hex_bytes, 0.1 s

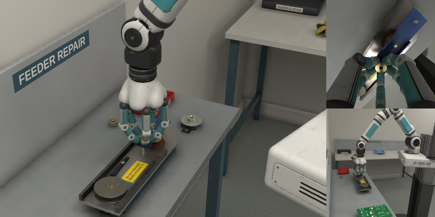R -35 634 976, 0 100 0, 72 0 -70, 20, tips 0 -17 146, 18 -4 146, 11 15 147, -10 15 147, -16 -5 147. Base. Camera 725, 1 50 87, 100 -2 0

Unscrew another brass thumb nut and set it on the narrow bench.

7F97F87AD7FE80285FF8D800800800800800800800800800800800800800800800800800800
